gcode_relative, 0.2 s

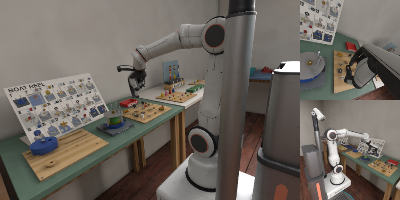R 569 -103 148, 5 -3 -100, 87 -49 6, 6, tips 25 47 155, 26 83 158, 9 64 89, -14 61 80, -31 59 72. Base. Camera -160 533 426, 66 -69 -30, -74 -67 -8

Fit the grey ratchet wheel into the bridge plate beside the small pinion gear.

G91 G1 X10.5 Y35.9 Z11.3 A0.2 B0.0 C-9.4 S0.0
